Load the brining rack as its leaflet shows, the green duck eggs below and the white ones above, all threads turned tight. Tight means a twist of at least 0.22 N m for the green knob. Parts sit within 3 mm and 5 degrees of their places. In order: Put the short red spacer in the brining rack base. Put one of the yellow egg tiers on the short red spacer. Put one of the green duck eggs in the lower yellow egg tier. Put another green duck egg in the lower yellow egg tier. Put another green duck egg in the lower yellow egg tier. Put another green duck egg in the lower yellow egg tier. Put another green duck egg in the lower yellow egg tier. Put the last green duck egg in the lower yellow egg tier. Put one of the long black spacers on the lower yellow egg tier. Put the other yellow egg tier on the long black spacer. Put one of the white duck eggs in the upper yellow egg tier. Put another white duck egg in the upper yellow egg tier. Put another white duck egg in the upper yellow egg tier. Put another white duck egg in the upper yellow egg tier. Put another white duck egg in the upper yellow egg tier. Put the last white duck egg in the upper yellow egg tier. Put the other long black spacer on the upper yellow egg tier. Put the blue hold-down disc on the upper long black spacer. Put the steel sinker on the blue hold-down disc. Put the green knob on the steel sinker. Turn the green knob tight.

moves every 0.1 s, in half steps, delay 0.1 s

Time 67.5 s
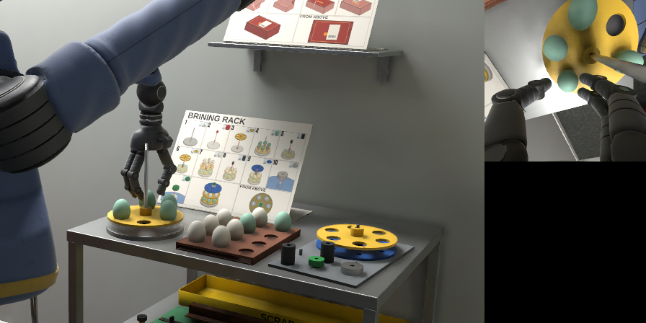C512 R443616725499600500426499433049t500463677i515535678m485535678e494483639

R561454543497466506500
R573464549499464506500
R577470543499462506500e488488499
R584476524499462506500e495486493
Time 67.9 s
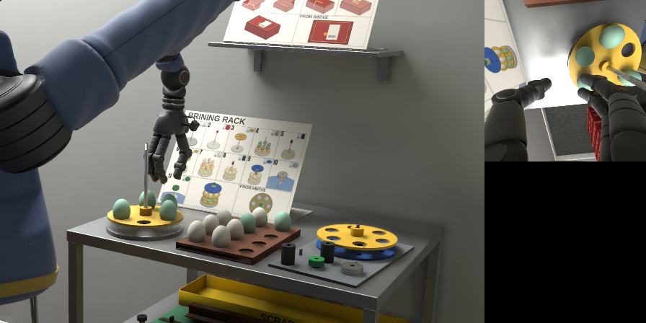C512 R457607734495600498444495417049t500463677i515535678m485535678e493479637

R588480502501462506500e508486483
R589484478501462506500
R585490462501462506500
R579492449501462506500
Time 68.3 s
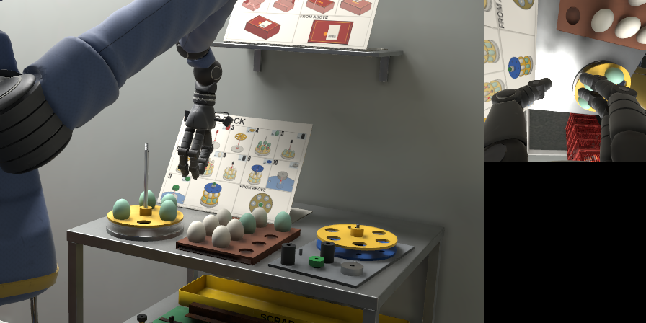C512 R475604733491599495470493405049t500463677i515535678m485535678e494475633

R574496440501464506500
R568498436503464506500
R564500433503462508500
R565504431501462508500
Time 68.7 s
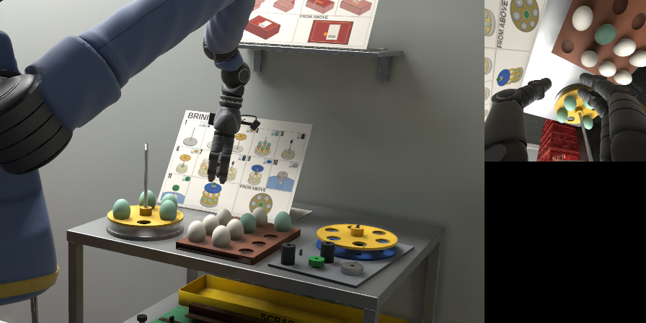C512 R491604720487599494498494400049t500463677i515535678m485535678e501471622

R563508431501462508500e533500456
R560514433503464508500e554524452
R560522435503464508500e562538451
R551536444503466506500e561552463
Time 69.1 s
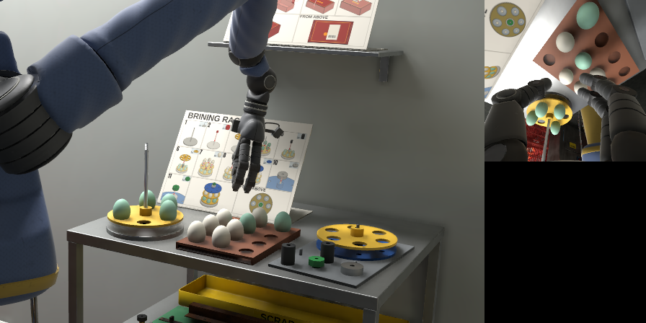C512 R504606706482598492525497403049t500463677i515535678m485535678e509470610

R539542456501472506500e545548479
R521538474500482504500e527534495
R507526491
R498514498
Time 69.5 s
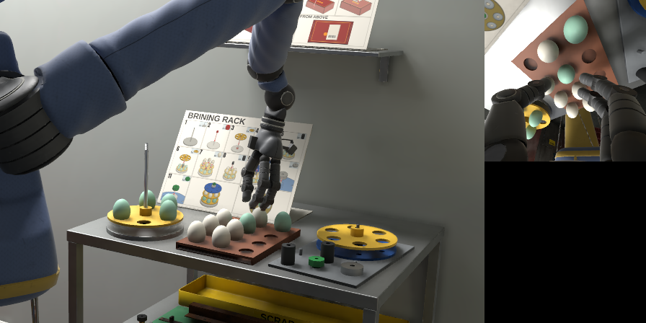C512 R512615698479597490542500409049t500463677i515535678m485535678e519479604

hold
hold
R496512502500498498500e512524503
R492528501500494498500e521544507
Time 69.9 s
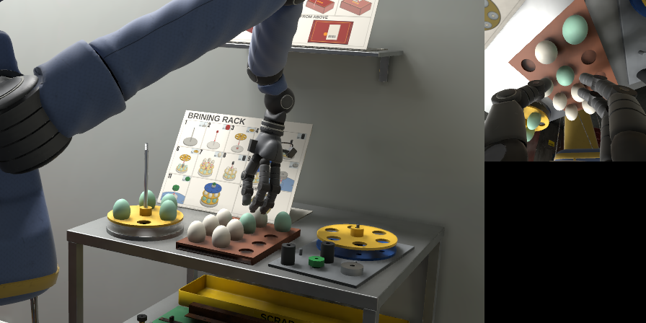C512 R512616697479597490542500409049t500463677i515535678m485535678e520480604

R488548499500494500500
R484554496500496500500t500505500i500496500m500495500
R484546496t500506500i500495500m500494500
R490526497i500495500
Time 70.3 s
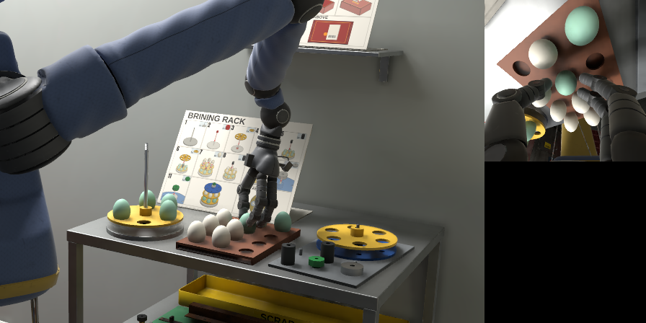C512 R510626697480597489545500411045t500466677i515533678m485533678e524488606

R494510497t500506500i500495500m500494500
R496502500t500502500i500495500m500499500
Rt500501500i500495500
Rt500504499i500498500m500496499
R498498500t500507498i500496499m500493498
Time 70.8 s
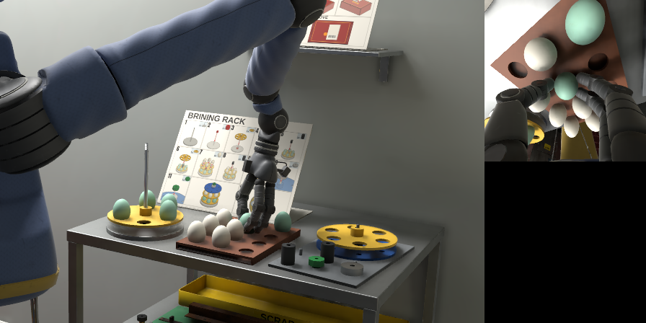C512 R509629697480597489545500411039t500469677i515529679m485531679e524490606

R496486502t500508498i500496498
R494470501t500506498
R486444498500508500500i500497499m500496499
R472426497500516498500t500505498
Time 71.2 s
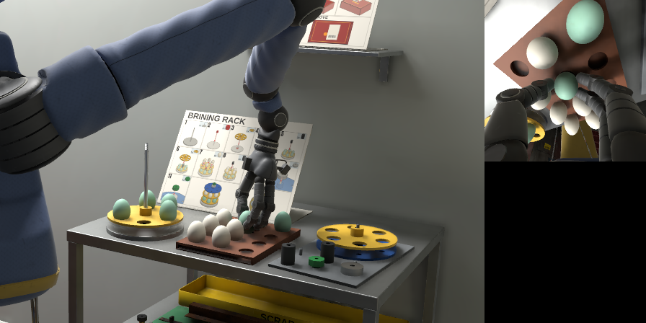C512 R509626697480597490545500411037t500470677i515529678m485530678e524488606

R448418494502524498500m500495498
R426426493500530498500t500506499i500496499m500494499
R410438491500532500500i500495499
R400454492500532500500m500494499e505490478
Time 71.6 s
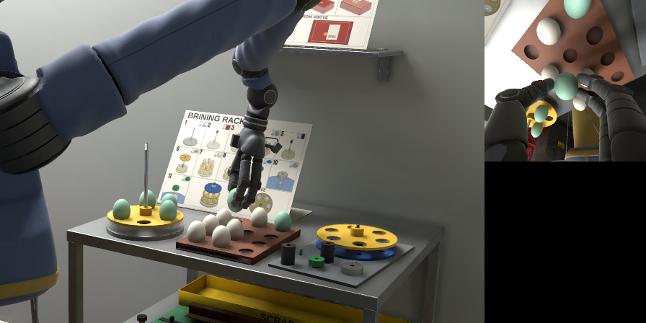C512 R499611696480598494530500405037t500470677i515529678m485530678e524482598

R396468490500532502500t500507498e506500487
R392478491500532502500i500496499e509510495
R391490489500532502500e510518501
R391500489500532502500e509522509
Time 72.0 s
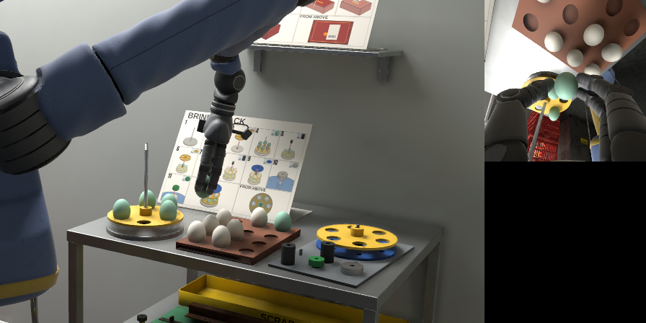C512 R478604694480598499507500400037t500470677i515529678m485530678e525480594

R393514489500532504500e508530519
R396524490500530504500
R412534492500526504500
R430536494500522504500
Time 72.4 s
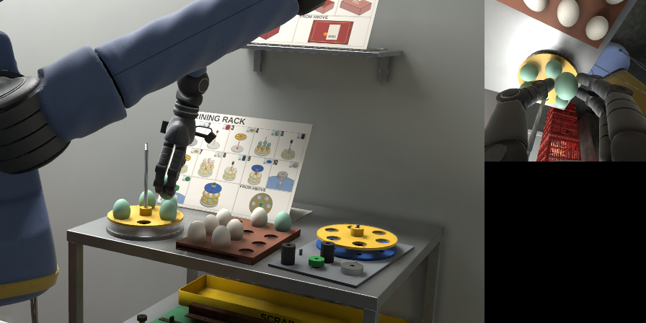C512 R456606691479598503484500401037t500470677i515529678m485530678e526485598

R454528497500514502500
R472518497
R484508498
hold
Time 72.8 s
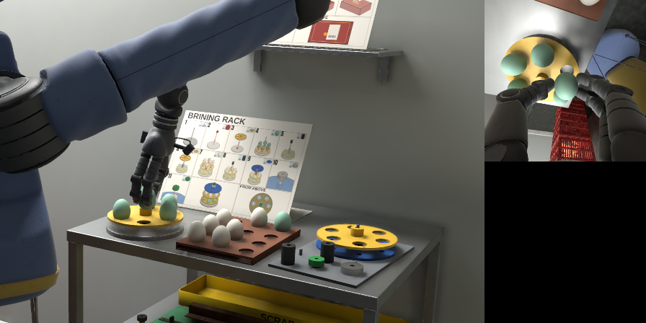C512 R446613690479598506473500404037t500470677i515529678m485530678e526490603

hold
hold
hold
R498518502
R496538502e509524509
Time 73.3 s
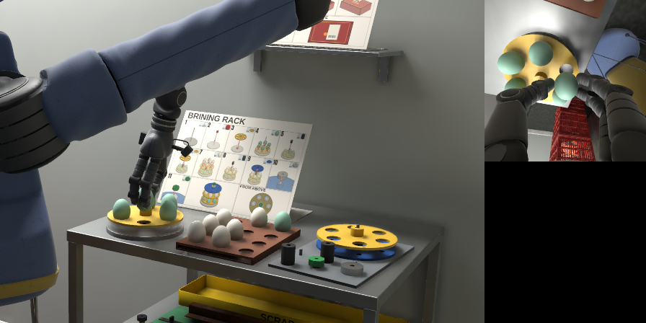C512 R445613690479598506473500404037t500470677i515529678m485530678e526491604

R496544500e509528511
R498536500502500500500e507524507
R498524500e505520505
R498514500500500500500t500505499i500497499m500495499
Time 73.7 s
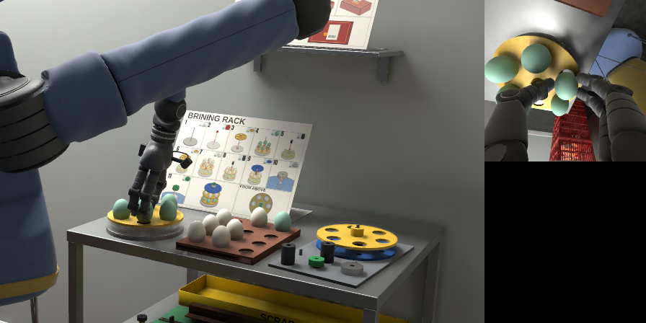C512 R445622691478597506473500404037t500470677i515529678m485530678e527496606

Rt500502500i500499500m500498500
Rt500499500i500501500m500501500
Rt500498500i500502500m500502500
Rt500496500i500503500m500503500
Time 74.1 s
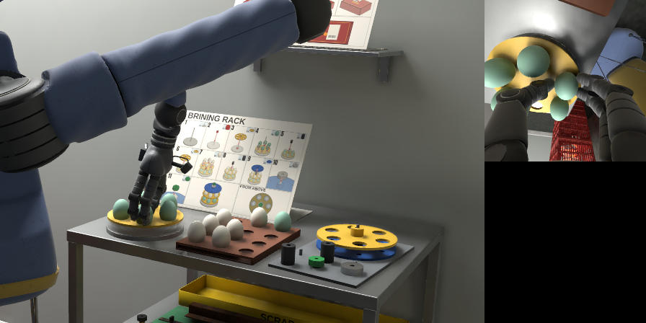C512 R445624690478597506473500404038t500469677i515530678m485531679e528497607

R498500500t500496500i500504500m500504500
Rt500495500i500504500m500504500
hold
hold
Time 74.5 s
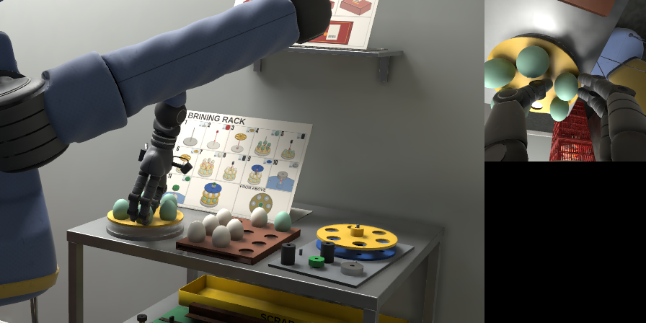C512 R445624690478597506473500404047t500465677i515533678m485535679e528497607

Rm500500499
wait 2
R500484500
R506466499
R520444500498500496500
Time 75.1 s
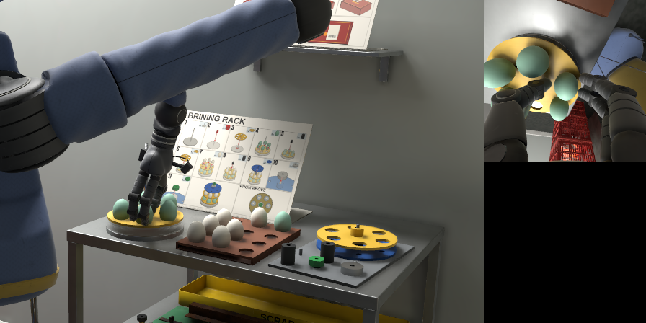C512 R445623690478597506473500404050t500463677i515535678m485535678e528497606

R536432502497502492500
R559434509495502487500
R581448516494502485500e478444485
R596468521494504483500e476454495
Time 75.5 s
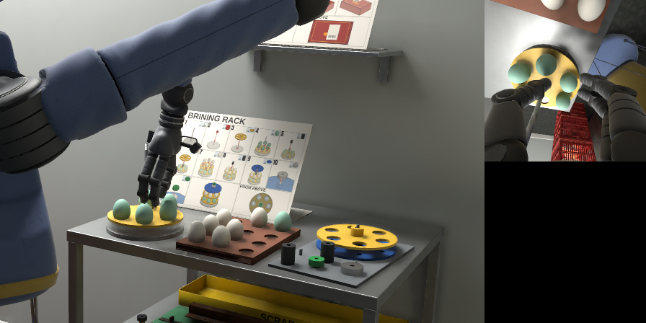C512 R454611691483598505472500404050t500463677i515535678m485535678e526487601

R602486522494504483500e479470504
R604502520494504483500
R606508521494504481500
R604512522494504481500
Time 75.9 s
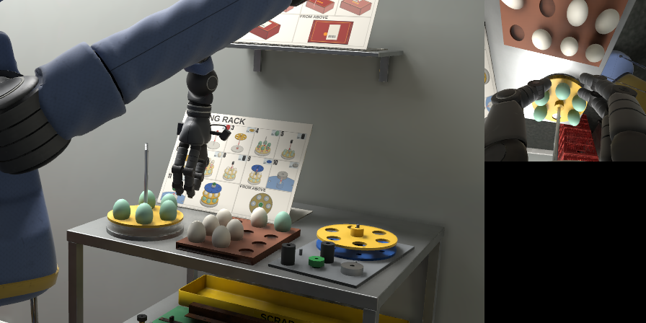C512 R476607695494600501470499405050t500463677i515535678m485535678e522480601

R604514522494502481500e483496528
R604516522494502479500e482498530
R604518520496504479500e484504532
R604520520496504481500e486510533
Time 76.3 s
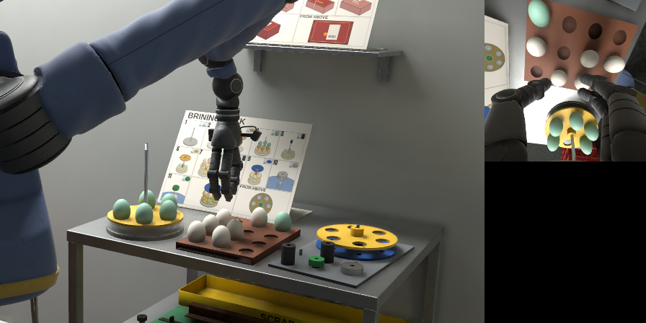C512 R498610700506600496468498405050t500463677i515535678m485535678e519479605

R602520520496502481500
R590518519496502481500
R575514515498502486500
R551510512499502490500
